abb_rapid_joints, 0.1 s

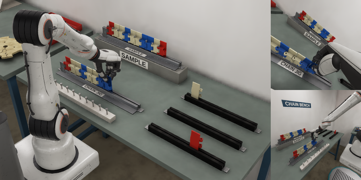R joints -26 -3 135 -67 23 73, 528 178 106, 8 -1 -100, 100 1 8, 0, tips 21 56 176, 33 76 178, 9 76 178, -14 61 79, -31 59 72. Torso joints 516. Base. Camera -471 -874 1097, 60 53 -60, 65 -76 -2
MoveAbsJ [-26.4,-3.0,135.0,-66.8,22.7,73.4], vmax, fine, tool0;
g_MoveTo 0.0;
Set_thumb [20.6,55.7,176.1];
Set_index [33.3,76.3,177.6];
Set_middle [8.5,76.4,178.1];
Set_ring [-14.0,61.2,79.3];
Set_little [-31.1,59.5,72.5];
Set_torso [516.0];
Set_base [0.0,0.0,0.0];

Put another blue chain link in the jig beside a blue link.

MoveAbsJ [-26.7,-2.9,134.9,-67.0,22.8,73.8], vmax, fine, tool0;
g_MoveTo 0.3;
Set_thumb [20.6,66.2,173.2];
Set_index [32.4,71.7,175.7];
Set_middle [8.2,70.9,175.7];
Set_ring [-14.2,61.6,78.9];
Set_little [-30.3,58.9,72.8];
Set_base [-0.1,0.0,0.0];
